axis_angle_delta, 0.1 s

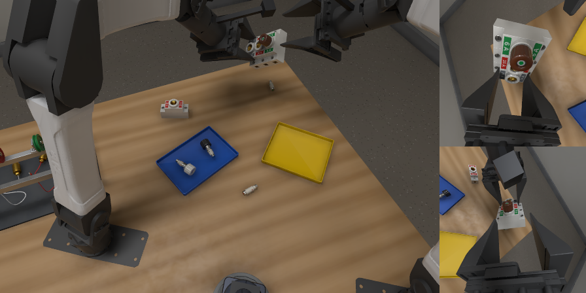R 482 0 1032, 31 70 -64, 85 9 52, 60. L 509 69 954, 45 -44 -77, -87 -4 -49, 45. Camera -72 20 1400, 55 12 -83, 21 -98 0

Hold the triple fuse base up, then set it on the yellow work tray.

right position: 0.0 0.1 -0.1; rotation: 0.79 0.45 -0.42 0.3
left position: 0.0 0.0 0.0; rotation: 0.45 -0.42 -0.79 0.1; gripper: 3.4
